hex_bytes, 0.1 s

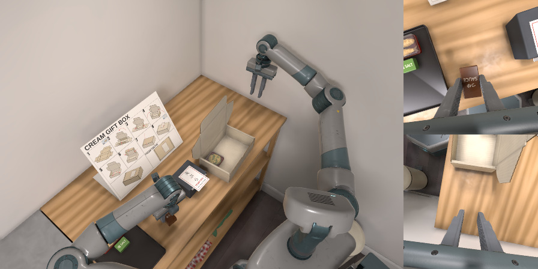R 262 965 1046, -4 100 -5, -83 0 56, 30. L -134 1083 478, -10 99 10, 73 1 68, 39. Base. Camera 1182, 0 77 63, 100 0 0

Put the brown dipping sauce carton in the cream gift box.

7FA7FE7FD800800800C3B81C92A7CC7FB7FE7BEB51800800800
